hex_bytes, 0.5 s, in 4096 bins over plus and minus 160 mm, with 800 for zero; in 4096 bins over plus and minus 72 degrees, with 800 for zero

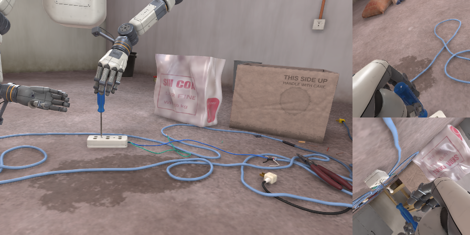R -380 207 788, 83 -3 -56, 54 28 79, 50, tips 15 14 124, 21 79 125, 4 79 125, -12 80 122, -27 82 109. L -233 139 780, -27 96 -8, -2 8 100, 10, tips 16 -34 123, 21 -57 126, 4 -61 124, -13 -52 122, -28 -55 109. Camera 329, 2 26 96, 100 -7 0

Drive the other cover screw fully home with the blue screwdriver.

8008008008008008007AF80080080080080080080080080080080080080080080080E814806671879DABFEA800800800800800800800800800800800800800800800
